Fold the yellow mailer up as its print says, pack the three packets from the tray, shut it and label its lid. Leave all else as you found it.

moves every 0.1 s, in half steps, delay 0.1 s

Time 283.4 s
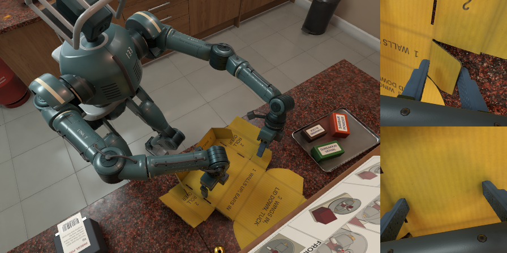C557 R511709323500600499563500578105e437647316 L558701350485594468561534571040e522650429

L460472447493502507500
L460490447486502511500
L460510447480502517500
L462532450482502516500
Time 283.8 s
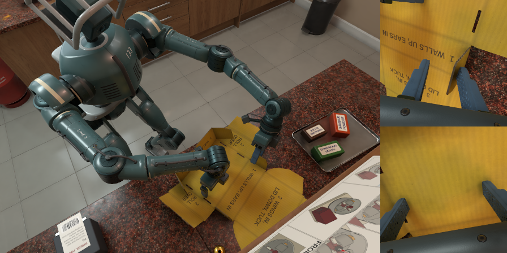C557 R511709323500600499563500578105e437647316 L549695340479590461560543568040e521648424

L467548454488502512500
L480550468494500506500
L492540484498500501500
L511502507509500495500
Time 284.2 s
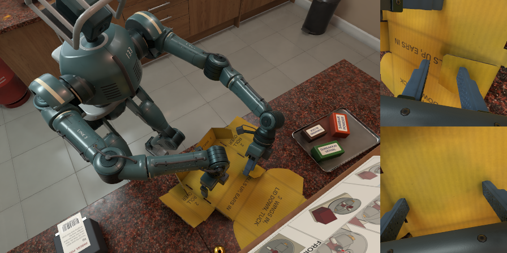C557 R511709323500600499563500578105e437647316 L543703332473585454557553563040e517654419

L529468532516498488500
L535464553520496483500e529462543
L527484570525498483500e532466556
L503500581522498486500e536482577
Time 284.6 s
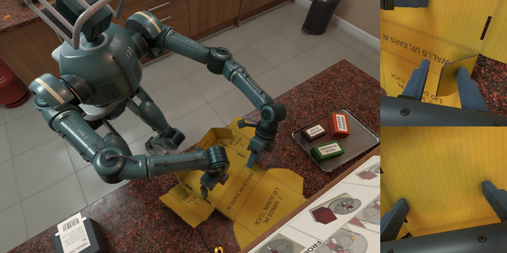C557 R511709323500600499563500578105e437647316 L547698340482592464560539569040e520650423

L483512588519498488500
L495520595516500492500
L520524598517500497500
L535526598517500497500
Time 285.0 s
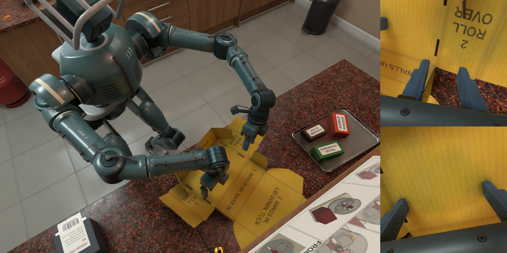C557 R511709323500600499563500578105e437647316 L546700360490597477563524574040e527648441

L537526599517500497500
L538528596518500498500e503498559
L537532590518500498500e501498551
L525542560e502506529
